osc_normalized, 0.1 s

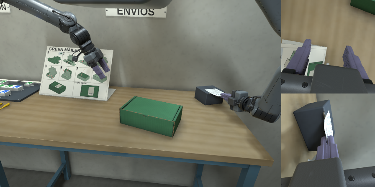R 504 -363 81, 80 59 -14, 11 8 99, 0. L 322 235 175, 27 -42 -86, -96 -19 -21, 64. Base. Camera -454 -240 435, 87 31 -38, 34 -94 3

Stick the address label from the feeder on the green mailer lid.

[-0.063, -0.049, 0.039, -0.011, 0.013, -0.002, 1.00, 0.000, 0.000, 0.000, 0.000, 0.000, 0.000, -0.36, 0.000, 0.000, 0.000]
